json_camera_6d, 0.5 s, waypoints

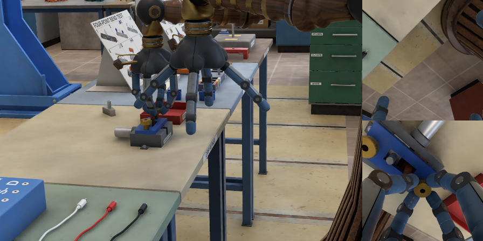R -74 -37 1763, 4 96 29, 30 -29 91, 24, tips 0 -22 179, 22 1 180, 0 21 180, -21 0 180. L 45 -18 1377, 4 96 29, 22 -29 93, 195, tips 0 110 179, 146 0 157, 0 -110 179, -146 0 157. Base. Camera 1352, -4 -96 -29
{"right": {"position": [-0.074, -0.037, 1.763], "rotation": [-0.955, -0.054, 0.293, 0.296, -0.289, 0.911], "gripper": 0.024, "thumb": [0.000, -0.022, 0.179], "index": [0.022, 0.001, 0.180], "middle": [0.000, 0.021, 0.180], "ring": [-0.021, 0.000, 0.180]}, "left": {"position": [0.045, -0.018, 1.377], "rotation": [-0.975, -0.027, 0.219, 0.218, -0.291, 0.932], "gripper": 0.195, "thumb": [0.000, 0.110, 0.179], "index": [0.146, 0.000, 0.157], "middle": [0.000, -0.110, 0.179], "ring": [-0.146, 0.000, 0.157]}, "base": [0.000, 0.000, 0.000]}

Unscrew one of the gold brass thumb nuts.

{"right": {"position": [-0.074, -0.037, 1.763], "rotation": [-0.839, 0.186, -0.512, -0.543, -0.228, 0.808], "gripper": 0.006, "thumb": [0.000, -0.007, 0.172], "index": [0.002, 0.000, 0.169], "middle": [0.000, 0.005, 0.171], "ring": [-0.003, 0.000, 0.169]}, "left": {"position": [0.045, -0.018, 1.377], "rotation": [-0.975, -0.026, 0.220, 0.218, -0.289, 0.932], "gripper": 0.195, "thumb": [0.000, 0.110, 0.179], "index": [0.145, 0.000, 0.158], "middle": [0.000, -0.110, 0.179], "ring": [-0.145, 0.000, 0.158]}, "base": [0.000, 0.000, 0.000]}
